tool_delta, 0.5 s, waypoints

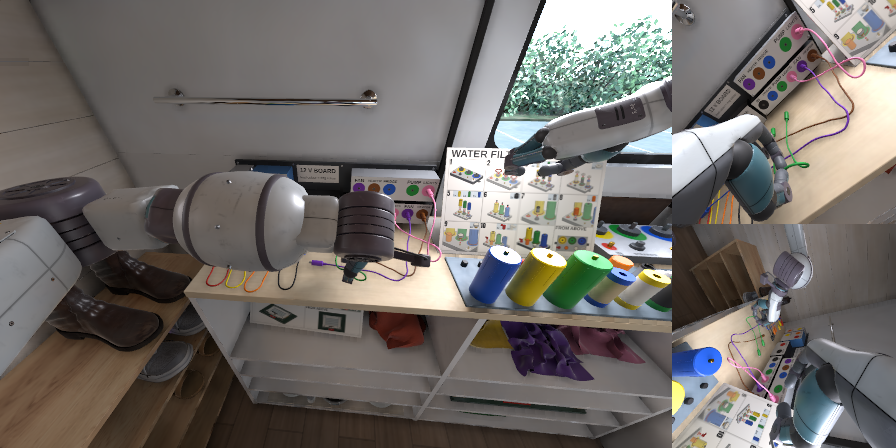R 376 172 417, 6 77 64, -100 1 8, 13, tips 24 35 134, 26 82 135, 8 54 93. L 27 404 368, -20 98 3, -9 1 -100, 0, tips 24 -50 134, 28 -66 135, 9 -56 78. Base. Head 0 35. Camera 455, 0 58 81, 100 0 0

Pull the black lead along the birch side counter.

R500500500t500499499i499500500m500500500 L507529544499500500500t501495497i500503499m500499500 B500500500
